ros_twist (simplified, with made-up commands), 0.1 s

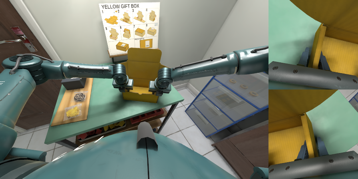R 492 -94 780, 36 -1 -93, -3 -100 0, 25. L 500 104 779, 35 -2 -93, -4 -100 1, 26. Base. Head 6 47. Camera 107 8 1216, 68 7 -73, 10 -100 0

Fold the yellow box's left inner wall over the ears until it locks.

right_twist: {linear: {x: -0.018, y: 0.008, z: 0.101}, angular: {x: 0.00, y: 0.10, z: 0.01}}
right_gripper: {position: 0.050}
left_twist: {linear: {x: -0.023, y: -0.002, z: 0.111}, angular: {x: -0.01, y: 0.07, z: 0.00}}
left_gripper: {position: 0.062}
cmd_vel: {linear: {x: 0.000, y: 0.000}, angular: {z: 0.00}}
head: {pan: 0.00, tilt: 0.00}
